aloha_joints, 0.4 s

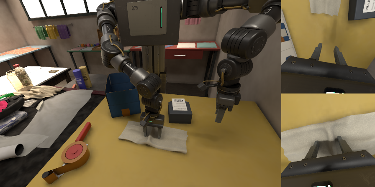R joints 66 -16 -109 46 -63 -15 -21, 515 64 815, 13 -1 -99, -8 -100 0, 61. L joints 96 42 -121 100 -63 -1 42, 506 340 971, 0 0 -100, -97 25 0, 40. Torso joints 864. Base. Camera 957 141 1366, -81 -22 -54, -20 98 -8
[1.670, 0.740, -2.108, 1.748, -1.095, -0.010, 0.731, 0.36, 1.155, -0.284, -1.906, 0.809, -1.097, -0.269, -0.371, 0.55, 0.864, 0.000, 0.000, 0.000]

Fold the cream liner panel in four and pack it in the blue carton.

[1.670, 0.739, -2.108, 1.745, -1.095, -0.008, 0.729, 0.36, 1.150, -0.286, -1.911, 0.794, -1.090, -0.265, -0.381, 0.46, 0.864, 0.000, 0.000, 0.000]
